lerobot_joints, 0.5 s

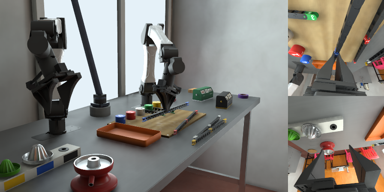R joints -44 -16 110 67 67 -50, 262 -448 153, 48 7 -87, -16 99 -1, 75. L joints 35 8 109 47 71 -55, 329 85 52, 2 -41 -91, 100 -3 4, 9. Camera 1040 -1027 388, -59 78 -20, 80 60 1
{"right_j1.pos": -44.1, "right_j2.pos": -15.8, "right_j3.pos": 109.6, "right_j4.pos": 67.4, "right_j5.pos": 67.3, "right_j6.pos": -49.5, "right_grip.pos": 100, "left_j1.pos": 35.0, "left_j2.pos": 8.3, "left_j3.pos": 109.4, "left_j4.pos": 46.9, "left_j5.pos": 70.9, "left_j6.pos": -54.7, "left_grip.pos": 12}

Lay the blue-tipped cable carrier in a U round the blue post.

{"right_j1.pos": -44.1, "right_j2.pos": -15.8, "right_j3.pos": 109.6, "right_j4.pos": 67.4, "right_j5.pos": 67.3, "right_j6.pos": -49.5, "right_grip.pos": 100, "left_j1.pos": 50.2, "left_j2.pos": 5.2, "left_j3.pos": 107.4, "left_j4.pos": 50.8, "left_j5.pos": 70.7, "left_j6.pos": -35.2, "left_grip.pos": 0}
